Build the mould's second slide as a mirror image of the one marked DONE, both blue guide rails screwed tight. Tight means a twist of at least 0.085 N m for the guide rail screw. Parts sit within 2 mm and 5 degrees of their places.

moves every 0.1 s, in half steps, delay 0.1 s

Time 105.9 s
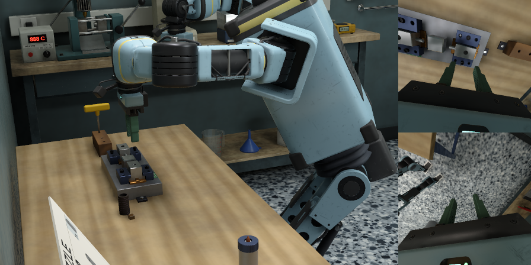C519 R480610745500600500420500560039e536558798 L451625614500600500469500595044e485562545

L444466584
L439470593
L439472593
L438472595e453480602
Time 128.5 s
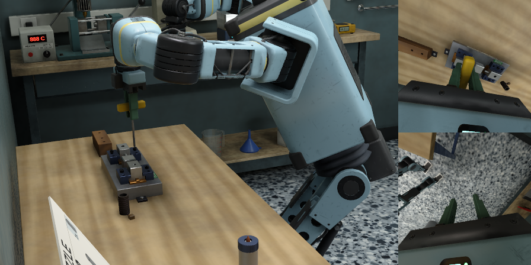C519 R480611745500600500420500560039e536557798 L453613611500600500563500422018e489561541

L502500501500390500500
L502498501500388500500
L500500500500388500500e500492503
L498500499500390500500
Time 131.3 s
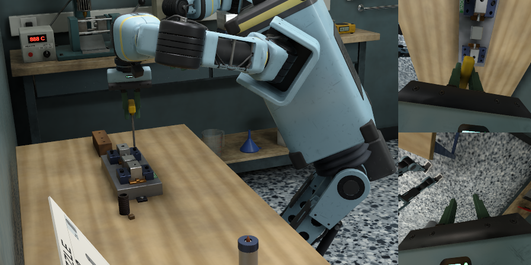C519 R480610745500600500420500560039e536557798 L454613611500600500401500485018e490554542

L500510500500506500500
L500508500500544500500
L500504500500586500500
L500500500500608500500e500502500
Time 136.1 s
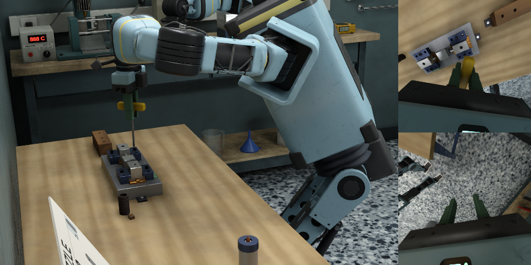C519 R480610745500600500420500560039e536558798 L453613611500600500511500599018e489556542

L502500501500390500500
L502500501500390500500e502490501
L500500500500390500500
L500498500501388498500
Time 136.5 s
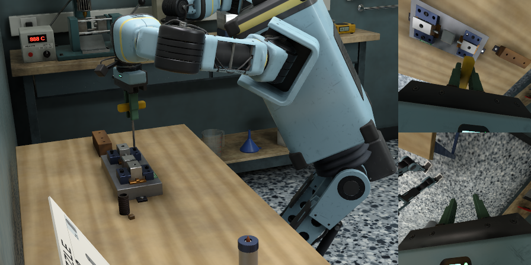C519 R480610745500600500420500560039e536557798 L454613611500600500435500576018e490555542

L500500500501388498500e503492500
L500500500500390500500
L500500500500396500500
L500500500500434500500
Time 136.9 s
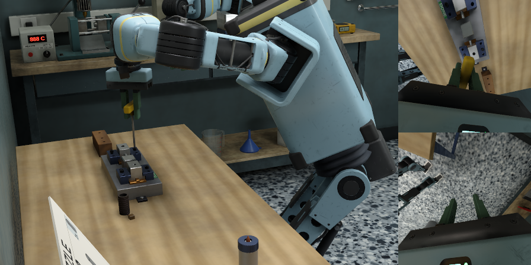C519 R480610745500600500420500560039e536558798 L454613611500600500400500505018e490554542

hold
L500500500500496500500
hold
hold
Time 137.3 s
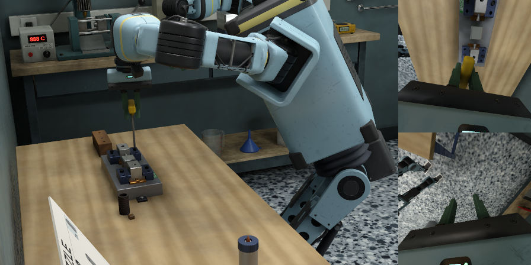C519 R480610745500600500420500560039e536558798 L454613611500600500401500485018e490554542

hold
L499504502
L499508502
L500510500500508500500
L501508498500544500500e500500500
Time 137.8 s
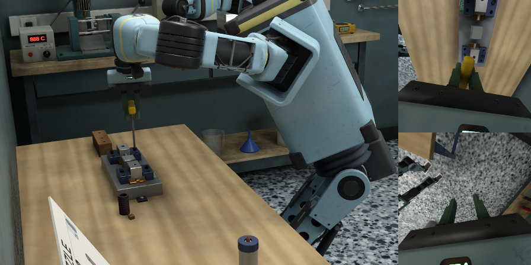C519 R480610745500600500420500560039e536558798 L453614611500600500401500486018e489554542

L500504500500582500500
L500502500500602500500
L498502499500606500500e500508497
L498502499499606502500
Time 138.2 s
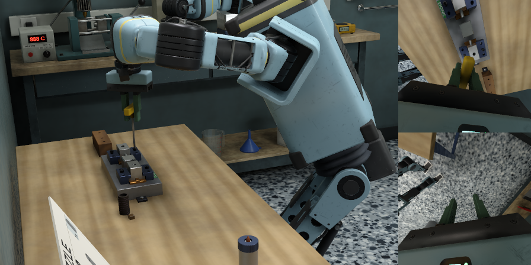C519 R480611745500600500420500560039e536557798 L454615611500600500410500544018e489555542

L498502499499606502500
L500502500499608502500e499502502
L498500499499608502500
L498500499499606502500
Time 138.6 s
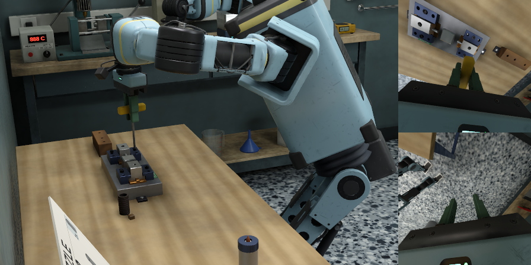C519 R480611745500600500420500560039e536558798 L454615611500600500468500595018e489556542

L498500499500606500500
L498500499502606501500e501502498
L500500500502606501500
L500500500499606502500
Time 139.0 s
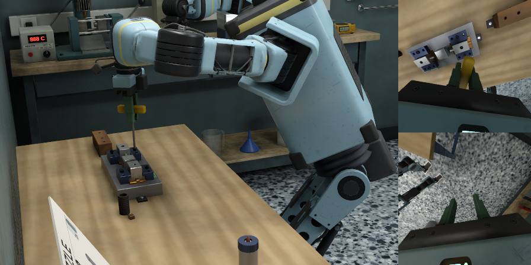C519 R480610745500600500420500560039e536557798 L454615611500600500544499590018e489558541

L500500500499608502500
L498500499500608500500e500502500
L498500499500606500500
L500500500499606502500
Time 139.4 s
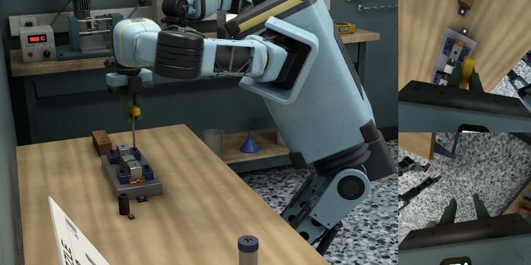C519 R480611745500600500420500560039e536558798 L453615611501600500595499532018e489559541

L500500500499608502500
L498500499500606500500e499502502
L498500499500606500500
L498500499499606502500
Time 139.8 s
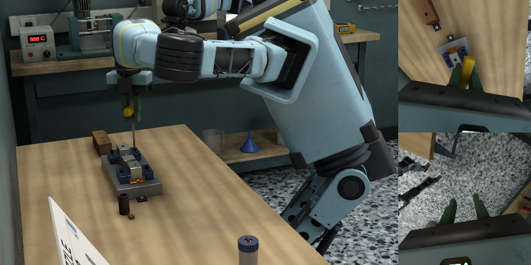C519 R480610745500600500420500560039e536557798 L453615611501600500590500456018e489560541

L500500500499608502500e500500500
L500498500499608502500
L500498500499606502500
L498498499500606500500
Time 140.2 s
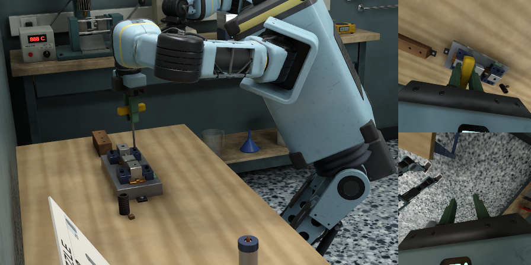C519 R480611745500600500420500560039e536557798 L454615611500600500532500405018e488561541

L498500499500600500500e500502500
L500500500499564502500
L500500500499526502500
hold
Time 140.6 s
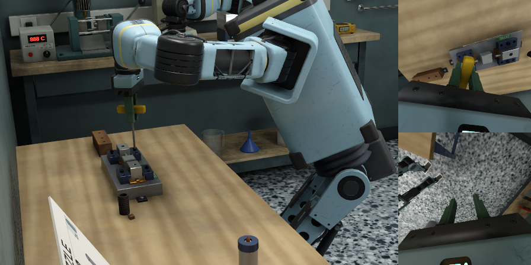C519 R480610745500600500420500560039e536558798 L454615611500600500477500403018e488561541

hold
L500500500500540500500
L500500500500574500500
L500500500500558500500
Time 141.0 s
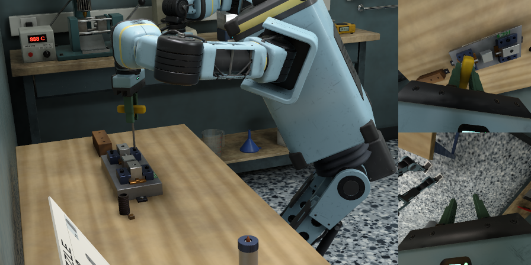C519 R480610745500600500420500560039e536558798 L453615611500600500459500409019e488562541

L500500500500524500505
hold
hold
hold
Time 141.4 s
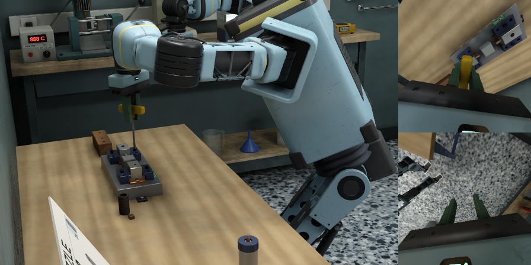C519 R480610745500600500420500560039e536558798 L453615611500600500445500417020e488562541

hold
L501500498500494500500
L501500498500482500500
L500500500498478499500
L500500500498480499500
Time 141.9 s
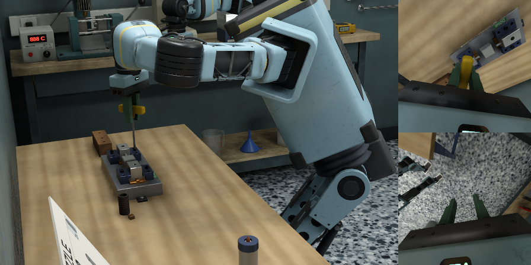C519 R480610745500600500420500560039e536558798 L454615611500600500453500411018e488562541

L498500499500488500505
hold
hold
L500498500499500502505
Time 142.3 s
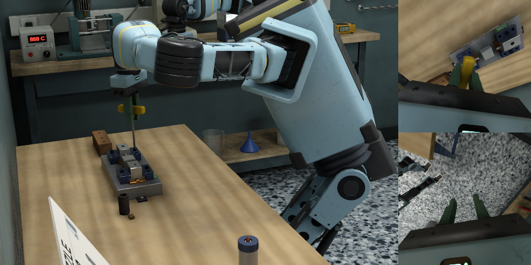C519 R480610745500600500420500560039e536558798 L454615611501600500458501409018e488563541

L500492500e502488501
L499484502499496502500
L497474500500478500500
L496470499500454500500
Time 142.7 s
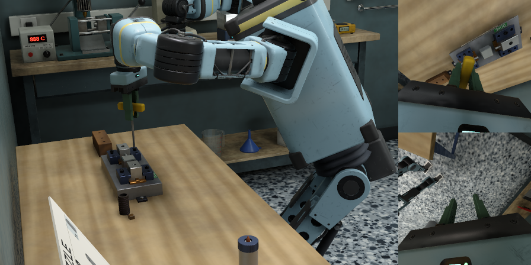C519 R480610745500600500420500560039e536557798 L453612611500600500465500407018e488560541

L493476496500426500500
L490488496500404500500e502488501
L490496496501394498500e502490501
L491496498503392500500e502492501
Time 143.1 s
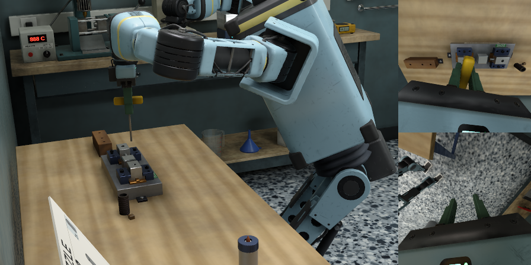C519 R480611745500600500420500560039e536558798 L451609610500600500528500404018e488558542

L491498498502394501500e502492501
L490500496500394500500
L490502496500394500500
L490498496500394500500
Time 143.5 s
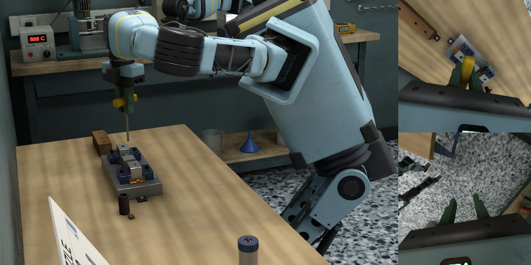C519 R480610745500600500420500560039e536558798 L449609609500600500588500452018e488557542

L490498496500394500500e500490503
L490500496500394500500e499490504
L489500498500394500500e499490504
L491500498500392500500e499492504
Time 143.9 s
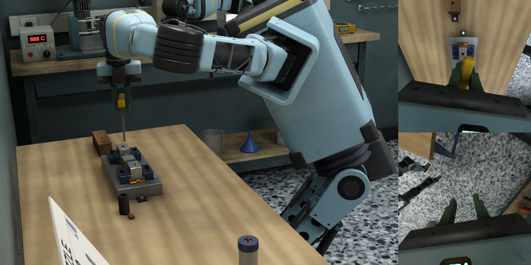C519 R480610745500600500420500560039e536557798 L447608609500600500596500528018e488556543

L490500496502392501500e500494503
L490498496502394501500e500494503
L490498496500394500500e499490504
L491500498501394498500
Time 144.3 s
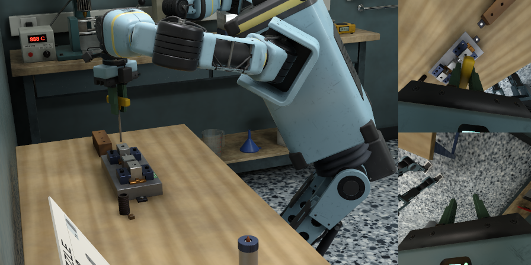C519 R480610745500600500420500560039e536557798 L445608608500600500547500588018e488554543

L490498496500394500500
L490500496500394500500
L490500496500394500500e499492504
L491498498500392500500e503484503
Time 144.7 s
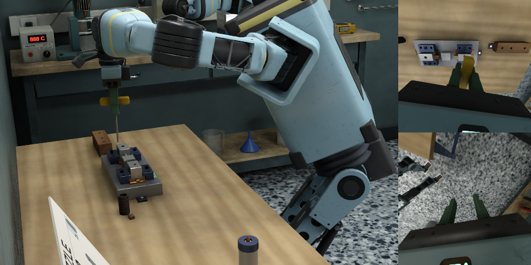C519 R480611745500600500420500560039e536557798 L443608607500600500471500596018e488553544

L491496498500394500500
L490496496500394500500
L490498496501394498500
L490496496500392500500e500486506
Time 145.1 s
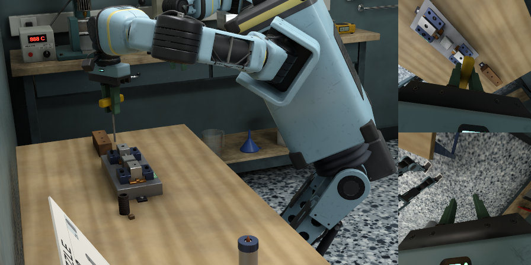C519 R480610745500600500420500560039e536557798 L441608607500600500412500547018e488551545

L490496496500396500500e500486506
L491496498500402500500e500488506
L493506499500428500500e499494504
L496516499500456500500
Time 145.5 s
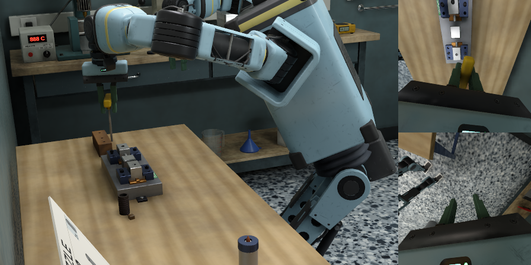C519 R480611745500600500420500560039e536558798 L439608606500600500402500481018e488549546

L497518500500478500500
L500518500
L500512500
hold
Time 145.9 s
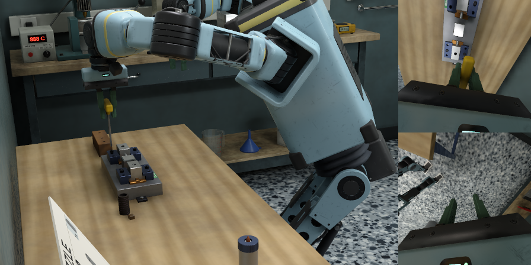C519 R480610745500600500420500560039e536558798 L438611606500600499404500472018e487550546

hold
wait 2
L501504498500492500500
L500510497500484500500
L498512499500488500500
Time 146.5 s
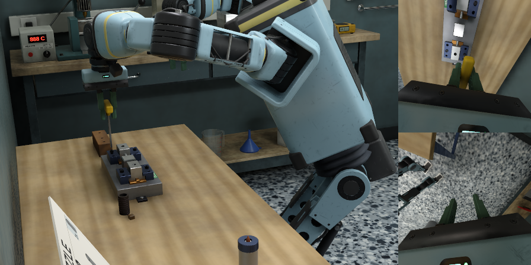C519 R480610745500600500420500560039e536558798 L439612606500600500405500468018e487550546

L498508499
L500506500500498500500
L500506500500506500500
L500506500500546500500
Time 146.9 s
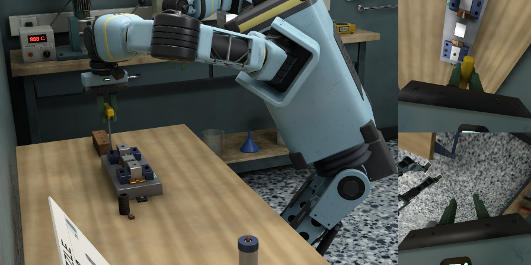C519 R480610745500600500420500560039e536558798 L438613606500600500406500465018e487551546

L500506500500588500500
L501504498500608500500e500506497
L501504498500612500500
L500504497500612500500
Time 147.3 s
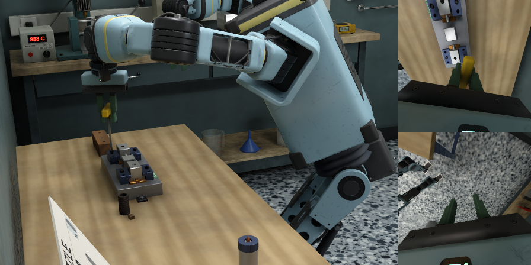C519 R480610745500600500420500560039e536557798 L438613606500600500403500526018e487552545

L498506499500612500500
L498506499499612502500e500508497
L500504497499612502500
L500504497499612502500
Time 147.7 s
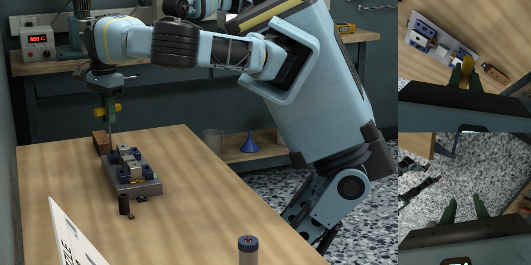C519 R480611745500600500420500560039e536557798 L438614606500600500453500588018e487555545

L498504499499612502500e500502500
L500502500497610500500
L500500500497610500500
L501500498500610500500
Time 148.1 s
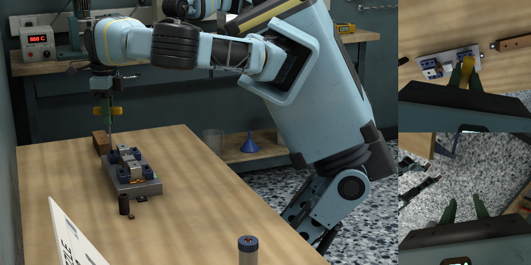C519 R480610745500600500420500560039e536558798 L438614606500600500532500595018e486556545

L500500497500612500500e500506497
L501500498500612500500
L500500500497610500500
L500500500497610500500e497502503
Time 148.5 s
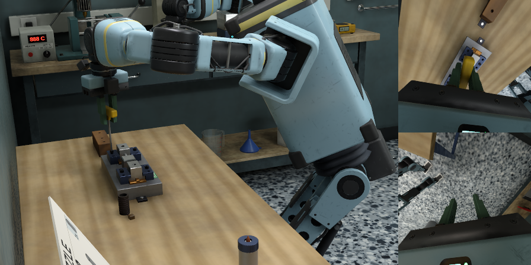C519 R480610745500600500420500560039e536557798 L438614606500600501591500541018e486558544

L500500500499612502500
L500500497500612500500
L500500497500612500500
L498500499498610499500e500498500
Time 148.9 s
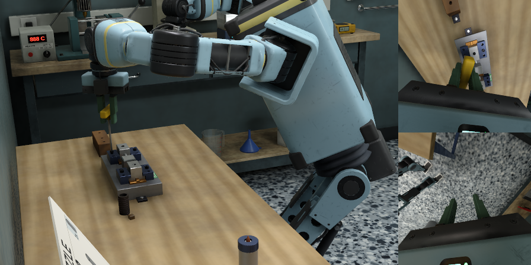C519 R480610745500600500420500560039e536557798 L438614606500600501592500461018e486559544

L500500500497610500500
L500500500499612502500
L501500498499612502500
L501500498498610499500e501500498
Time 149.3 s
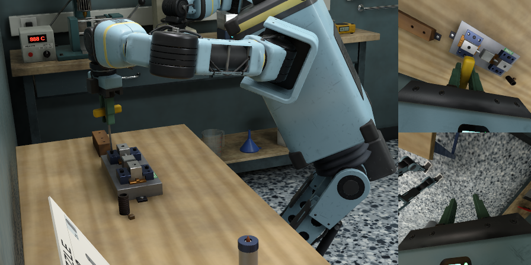C519 R480611745500600500420500560039e536557798 L438614606500600501534501406018e486560544

L501498498498602499500
L500492500498566499500
L500486500498518499500
L500488500500460500500
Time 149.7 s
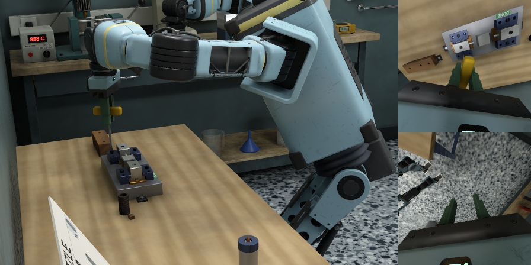C519 R480610745500600500420500560039e536557798 L438613606500600500477500403018e486560544

L500496500500414500500
L500500500500392500500e504490498
L500500500500390500500
L500500500500390500500
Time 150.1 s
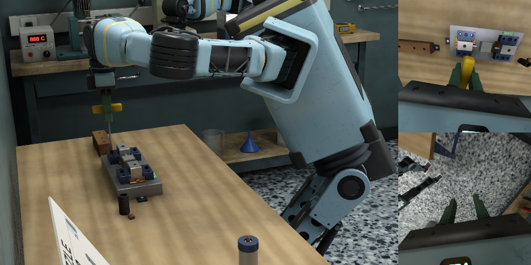C519 R480610745500600500420500560039e536557798 L438612606500600500537500407018e486558544

L500500500500390500500
L500500500500390500500e502492501
L500500500500388500500
L500500500502388501500
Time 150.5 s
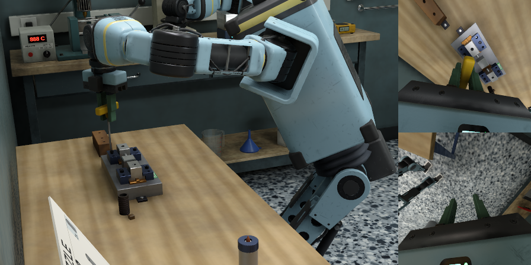C519 R480611745500600500420500560039e536558798 L438612606500600500593500464018e486558544

L499498502502390501500e502492501
L500500500500390500500
L502500501500390500500
L502500501500388500500e503490500
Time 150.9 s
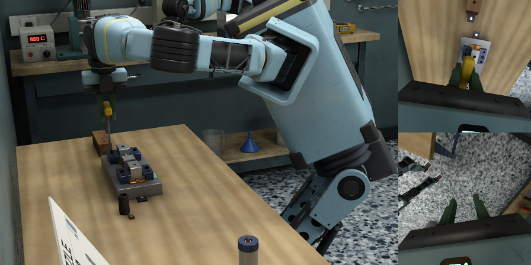C519 R480610745500600500420500560039e536558798 L438612606500600500590500543018e486557544

L500500500500388500500
L500498500500390500500
L500502500501390498500e502492501
L500500500501390498500
